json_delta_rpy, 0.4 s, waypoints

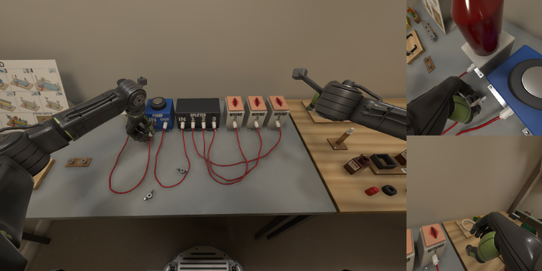R 536 -365 219, 45 -9 -89, 56 -74 36, 25, tips 15 27 125, 21 67 125, 4 66 125, -12 67 122, -28 69 109. L 556 219 50, 5 -45 -89, -9 -89 44, 9, tips 15 -37 124, 20 -61 126, 4 -61 125, -13 -54 122, -28 -55 109. Base. Head 0 50. Camera 101 -1 576, 64 0 -77, 0 -100 0

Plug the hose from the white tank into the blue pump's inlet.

{"right": {"position": {"x": -0.5, "y": -0.1, "z": 0.3}, "rotation": {"roll": 0.1, "pitch": 0.0, "yaw": 0.0}, "thumb": {"thumb_x": 0.0, "thumb_y": 0.1, "thumb_z": 0.0}, "index": {"index_x": 0.1, "index_y": -0.2, "index_z": -0.5}, "middle": {"middle_x": -0.2, "middle_y": -0.4, "middle_z": 0.0}, "ring": {"ring_x": 0.0, "ring_y": 0.8, "ring_z": -0.4}, "little": {"little_x": 0.2, "little_y": -0.1, "little_z": -0.2}}, "left": {"position": {"x": 29.9, "y": -0.5, "z": -0.4}, "rotation": {"roll": 0.1, "pitch": -0.7, "yaw": -0.4}, "grip": 0.00, "thumb": {"thumb_x": 4.0, "thumb_y": -33.5, "thumb_z": -16.5}, "index": {"index_x": -0.3, "index_y": 23.9, "index_z": -10.0}, "middle": {"middle_x": 1.0, "middle_y": 10.5, "middle_z": -4.5}, "ring": {"ring_x": 0.2, "ring_y": 1.0, "ring_z": -0.4}, "little": {"little_x": 0.1, "little_y": 0.0, "little_z": 0.0}}}
